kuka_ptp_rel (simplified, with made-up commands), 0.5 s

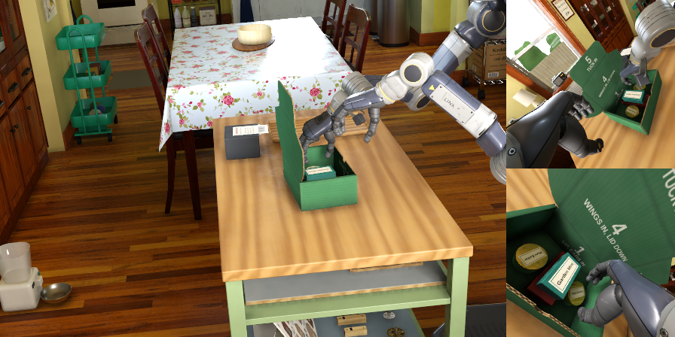R joints 2 46 -44 71 2 -77 25, 615 -43 77, 6 -24 -97, 98 20 1, 52, tips 15 13 124, 24 79 125, 6 81 125, -10 42 56, -22 42 51. L joints 53 55 -54 105 56 -78 -2, 540 203 236, 20 -9 -98, -85 48 -22, 52, tips 15 -13 125, 21 -80 125, 4 -80 125, -13 -81 122, -28 -82 109. Torso joints 667. Base. Camera 778 1797 866, 1 -91 -40, -100 2 -7

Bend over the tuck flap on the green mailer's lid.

R: PTP_REL {A1 13.19, A2 -4.18, A3 4.55, A4 16.54, A5 19.13, A6 6.84, A7 -22.89}
R: GRIP(62.2)
R: SET_thumb({thumb_x 0.0, thumb_y -3.4, thumb_z -0.1})
R: SET_index({index_x -0.1, index_y 4.4, index_z -0.1})
R: SET_middle({middle_x 0.0, middle_y 2.5, middle_z -0.1})
R: SET_ring({ring_x 0.3, ring_y -1.8, ring_z 6.0})
R: SET_little({little_x 0.3, little_y -1.4, little_z 4.5})
L: PTP_REL {A1 -28.41, A2 17.88, A3 -0.88, A4 -4.33, A5 -25.47, A6 -17.53, A7 44.68}
L: GRIP(52.2)
SET_torso({t1 -1.3})
